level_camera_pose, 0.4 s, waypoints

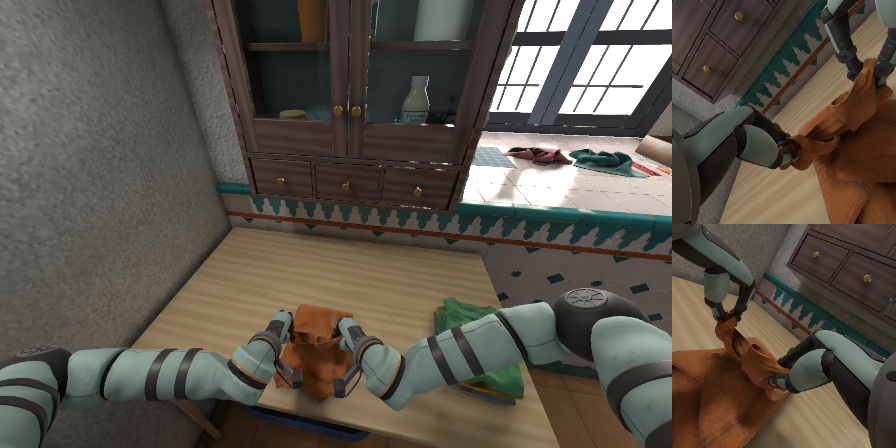R -4 568 307, -35 90 26, -20 -34 92, 1, tips 13 29 105, 18 42 106, 2 43 106. L -122 567 326, 3 94 34, -12 35 -93, 0, tips 13 -29 105, 18 -43 106, 5 -42 105. Base. Head 10 33. Camera 1458, -1 59 80, 100 1 0
R499642327465590526480466592001t500500500i500500500m500500500 L470642331503594534488535407000t500500500i500500500m500500500 B500500500 E500500

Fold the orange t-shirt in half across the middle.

R498650321465590526480466592000t504535482i497476487m502489493 L469650326503594534489534407000t504464481i496524485m499511493
